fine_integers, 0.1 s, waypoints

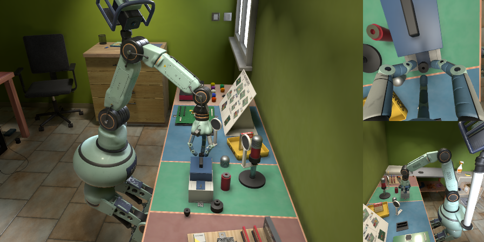R 425 -135 106, 3 -23 -97, -82 55 -16, 35, tips 0 -25 146, 22 13 147, -22 13 147. Base. Camera 557 -1151 820, -19 86 -48, 98 20 -2
42549,-13547,10638,14131,-26998,3370,3465,0,-2505,14634,2200,1307,14671,-2167,1312,14678,0,0,0

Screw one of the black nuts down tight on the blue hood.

42513,-13571,10224,18683,-23532,3005,3454,0,-2503,14595,2226,1313,14679,-2138,1295,14635,-78,30,-7
